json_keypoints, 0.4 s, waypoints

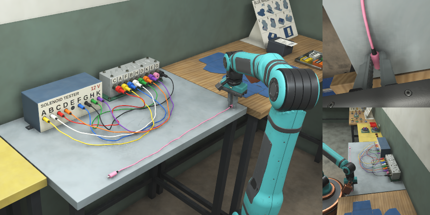R 340 -429 14, -4 -17 -98, 98 -22 0, 12. Camera -126 1131 865, 41 -77 -49, -86 -50 6
{"arm": {"points": [344.6, -408.3, 132.0, 324.5, -425.4, 13.9, 356.1, -432.5, 13.9]}}

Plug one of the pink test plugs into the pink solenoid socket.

{"arm": {"points": [376.4, -411.4, 170.0, 366.2, -432.3, 51.8, 386.6, -432.5, 51.9]}}
